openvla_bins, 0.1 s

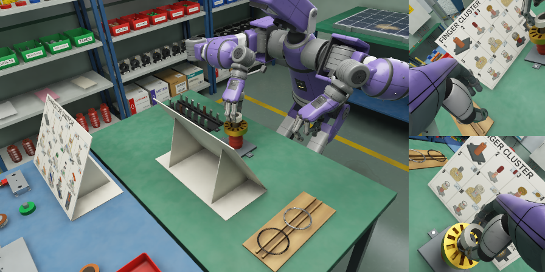R 118 -78 1198, 6 81 58, -50 53 -68, 41, tips 15 18 124, 24 74 125, 6 74 125, -10 42 56. L 324 -5 987, 7 81 58, 96 -20 17, 33, tips 15 -22 124, 24 -71 125, 6 -71 125, -10 -40 66. Base. Camera 794, -7 -81 -58

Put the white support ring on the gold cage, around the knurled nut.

128 129 129 128 128 128 69 128 128 128 128 128 128 128 128 128 128 128 128 128 128 128 128 128 128 89 128 128 128 128 128 128 128 128 128 128 128 128 128 128 128
